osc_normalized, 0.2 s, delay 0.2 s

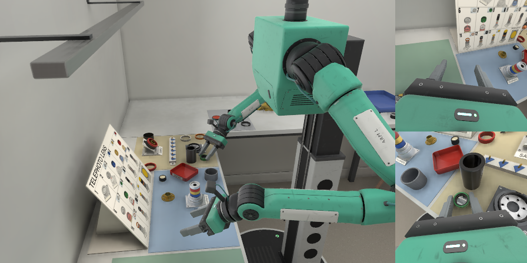R 335 -208 19, 62 48 -62, 61 -79 0, 39. L 445 374 149, 74 -35 -58, -42 -91 0, 70. Base. Camera 482 1045 776, -8 -89 -44, -100 10 -1

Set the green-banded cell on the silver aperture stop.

[-0.041, 0.107, 0.129, 0.007, -0.008, 0.087, 0.48, 0.000, 0.000, 0.000, 0.000, 0.000, 0.000, -0.27, 0.000, 0.000, 0.000]
